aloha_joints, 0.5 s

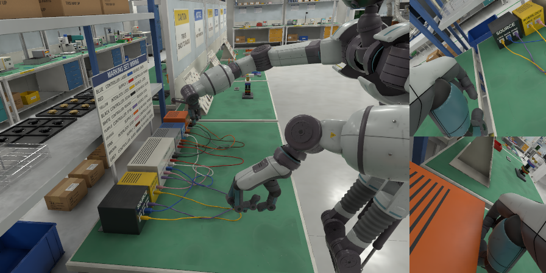R joints 99 42 -103 66 60 -91 128, 810 -494 44, -1 -1 -100, -14 -99 1, 0, tips 21 50 133, 27 69 135, 8 55 89. L joints 120 103 -113 132 51 -56 50, 487 496 187, 0 1 -100, -99 -17 -1, 10, tips 24 -37 133, 26 -80 135, 8 -54 93. Torso joints 509. Base. Camera 508 1110 675, 14 -90 -40, -99 -13 -5
[2.096, 1.800, -1.972, 2.310, 0.897, -0.984, 0.879, 0.08, 0.024, -0.037, 0.133, 0.026, -0.080, 0.135, 0.008, -0.054, 0.093, 1.722, 0.741, -1.796, 1.145, 1.054, -1.587, 2.226, 0.00, 0.021, 0.050, 0.133, 0.027, 0.069, 0.135, 0.008, 0.055, 0.089, 0.509, 0.000, 0.000, 0.000]

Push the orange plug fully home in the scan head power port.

[2.094, 1.794, -1.977, 2.305, 0.895, -0.983, 0.883, 0.08, 0.024, -0.037, 0.133, 0.026, -0.080, 0.136, 0.008, -0.054, 0.093, 1.728, 0.719, -1.816, 1.108, 1.070, -1.571, 2.215, 0.00, 0.026, 0.058, 0.128, 0.029, 0.060, 0.130, 0.009, 0.055, 0.086, 0.510, 0.000, 0.000, 0.000]
